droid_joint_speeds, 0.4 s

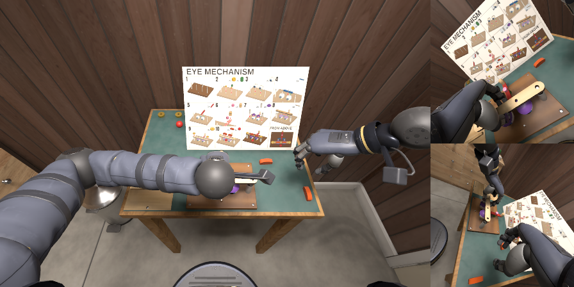R joints 68 85 -75 130 96 -50 -20, 388 -250 1033, 0 0 -100, 49 87 0, 29, tips 15 25 125, 24 68 125, 6 69 125, -10 40 66, -22 39 59. L joints 58 17 -85 125 24 -108 93, 392 -16 963, -1 0 -100, -100 1 1, 18, tips 15 -30 124, 24 -63 125, 6 -63 125, -10 -42 56, -22 -42 51. Torso joints 768. Base. Head 0 52. Camera 125 -1 1472, 61 0 -79, 0 -100 0

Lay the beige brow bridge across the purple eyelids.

[0.00, 0.00, 0.00, 0.00, 0.01, 0.00, -0.01, 0.70, 0.000, 0.000, 0.000, 0.000, 0.000, 0.000, 0.000, 0.000, 0.000, 0.000, 0.000, 0.000, 0.000, 0.000, 0.000, -0.04, 0.01, 0.00, -0.04, -0.01, 0.06, 0.01, 0.96, 0.000, 0.000, 0.000, 0.000, 0.000, 0.000, 0.000, 0.000, 0.000, 0.000, 0.000, 0.000, 0.000, 0.000, 0.000, 0.000, 0.000, 0.000, 0.000, 0.00, 0.00]
